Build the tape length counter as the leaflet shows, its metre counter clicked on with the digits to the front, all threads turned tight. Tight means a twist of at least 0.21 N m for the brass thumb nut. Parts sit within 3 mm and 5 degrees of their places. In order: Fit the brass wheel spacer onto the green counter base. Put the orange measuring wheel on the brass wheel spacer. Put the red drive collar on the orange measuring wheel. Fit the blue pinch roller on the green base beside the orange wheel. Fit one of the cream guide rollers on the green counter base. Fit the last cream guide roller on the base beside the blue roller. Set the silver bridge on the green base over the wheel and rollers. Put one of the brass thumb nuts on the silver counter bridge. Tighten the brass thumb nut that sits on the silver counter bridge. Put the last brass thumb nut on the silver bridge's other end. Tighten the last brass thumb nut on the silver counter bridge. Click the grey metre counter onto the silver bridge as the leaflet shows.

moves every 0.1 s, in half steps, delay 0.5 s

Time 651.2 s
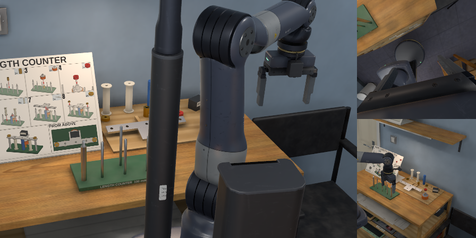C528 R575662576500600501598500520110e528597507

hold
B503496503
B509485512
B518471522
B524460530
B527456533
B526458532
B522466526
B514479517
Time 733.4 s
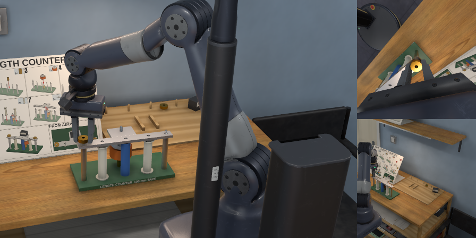C528 R450707598500600500402500521028e513608560

R500498500502606500500
R500498500502608500500
R500498500502608500500
R500498500502606500500
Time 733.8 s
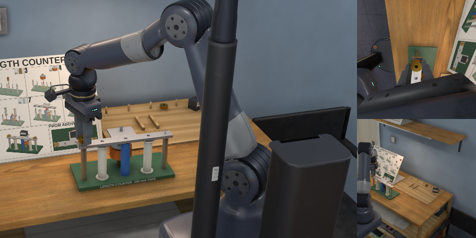C528 R450708598500600500445500584028e513608560

R500498502502606500500
R500498502502604500500
R500498502502604500500
R500496502502606500500
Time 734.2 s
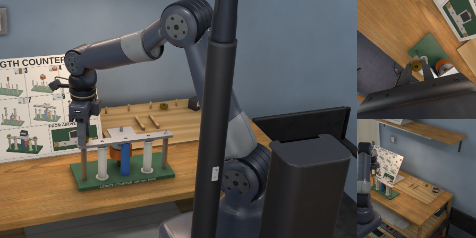C528 R450708598500600500521500598028e513608560

R502496502502606500500
R502496502502608500500
R502496502502606500500
R502496502500604500500
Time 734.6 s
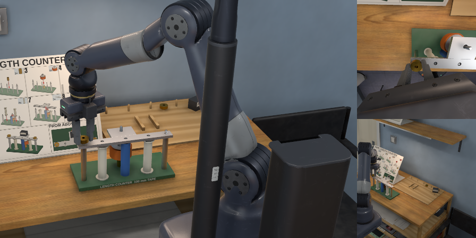C528 R450708598500600500584500554028e513608560

R502496502500604500500
R502496502500606498500
R502496502500606498500
R502496500500606500500
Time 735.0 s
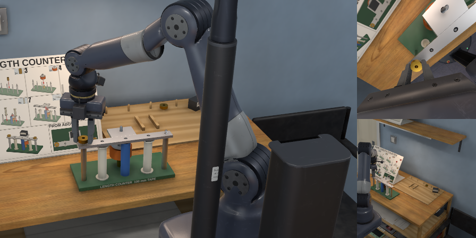C528 R450708598499600500598501478028e513608560

R502496500500606500500
R502496500500600500500
R502496500500566500500
R502496500500526500500
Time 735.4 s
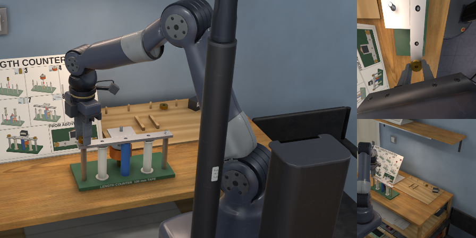C528 R449708598499600500554500416028e513608560

hold
hold
R502496500500500500510
hold
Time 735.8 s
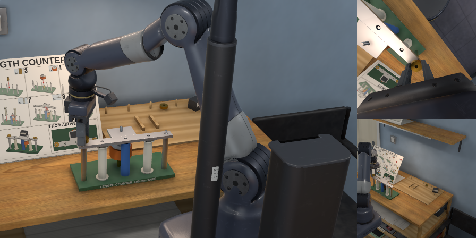C528 R449708598499600500480500402028e513608560

hold
hold
R504500499500494500500
R504500499500458500500
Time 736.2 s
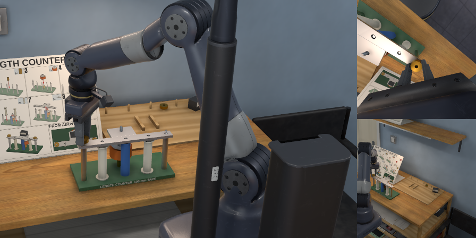C528 R449708598499600500468500405028e513608560

R504498499500418500500
R502498498500396500500
R502498500500390500500
R502500500500388500500
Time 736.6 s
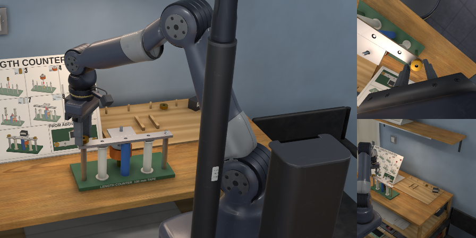C528 R449707598499600500468500405038e513608560

R502500500500390500500
R502498498500390500500
R502498498500388500500
R504498499500390500500
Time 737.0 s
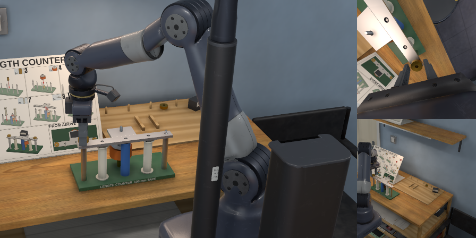C528 R449707598500600500519500402038e513608560

R502498500500390500500
R502498500500392500500
R502498500500390500500
R504498499500390500500
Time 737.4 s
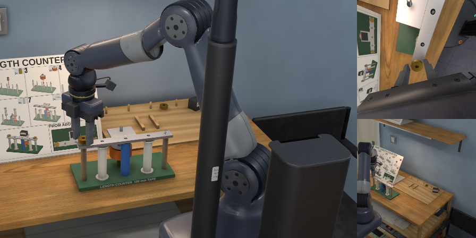C528 R449707598500600500585500447038e513608560

R502498500498390500500
R502500500498388500500
R502500500500390500500
R504498499500390500500
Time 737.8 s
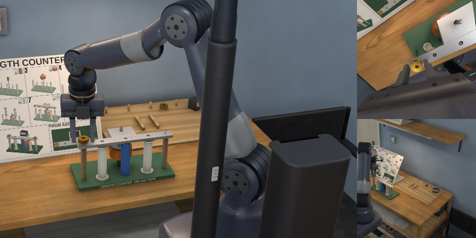C528 R449707598500600501596500526038e513608560

R502498498500390500500
R502498498500390500500
R502498500500388500500
R502498500500390500500
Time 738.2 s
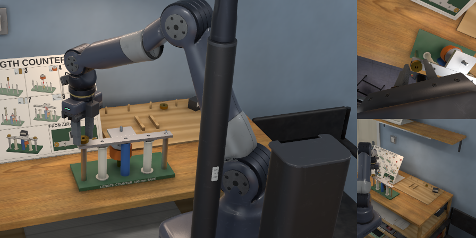C528 R449707598500600500546500589038e513608560

R502500500500390500500
R502500498500390500500
R504498499500390500500
R504498499500392500500
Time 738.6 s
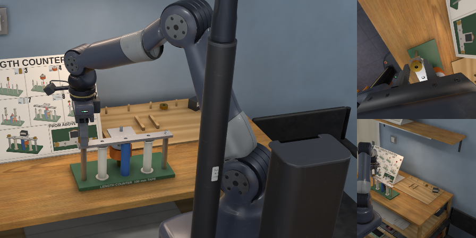C528 R449707598500600500466500594038e513608560

R502498500500390500500
R502498500500388502500
R502498500500394502500
R502498500500432500500
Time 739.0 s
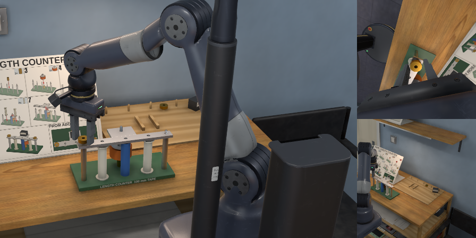C528 R449708598500600500408500539038e513608560

R502498500500474500500
hold
R504498499500500500462
hold
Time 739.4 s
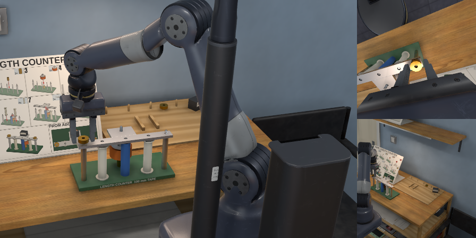C528 R449707598500600500409500459038e513608560

hold
R502500500
R502500500500506500500
R502500500500542500500
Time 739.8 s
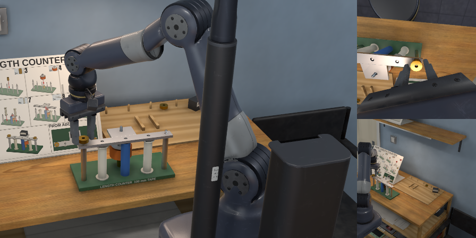C528 R449707598499600500425500433038e513608560

R502500500500584500500
R502500500500606500500
R502500500500610500500
R502500500500610500500
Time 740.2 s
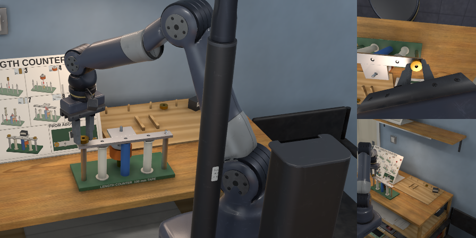C528 R449707598500600500425500433028e513608560

R502500500500610500500
R502498500500610500500
R500498500500608500500
R500498500500610500500
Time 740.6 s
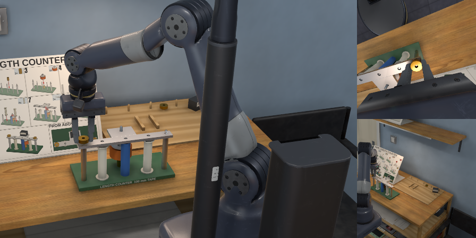C528 R450707598500600500402500479028e513608560

R500498500502612500500
R500498500502612500500
R500498500500610500500
R500498500500610500500
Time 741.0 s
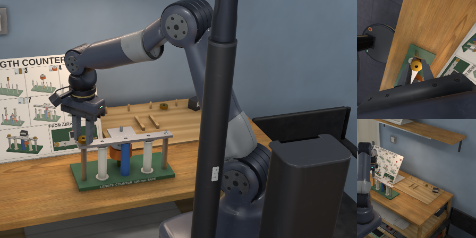C528 R450707598500600500418500557028e513608560

R500498500502610500500
R500498500502610500500
R500498500500610500500
R500498502502610500500
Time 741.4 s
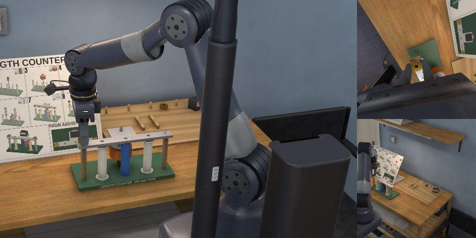C528 R450707598500600500486500599028e513608560

R502498502502610500500
R502498502502610500500
R502498502502610500500
R502498502500610500500
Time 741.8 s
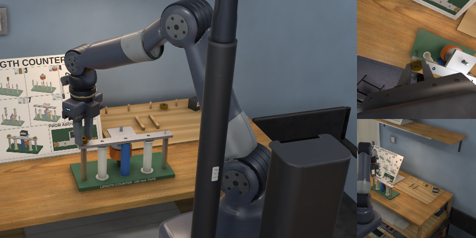C528 R450707598500600500563500577028e513608560

R502498502500612500500
R502498502502612500500
R502498500502612500500
R502498500500612500500
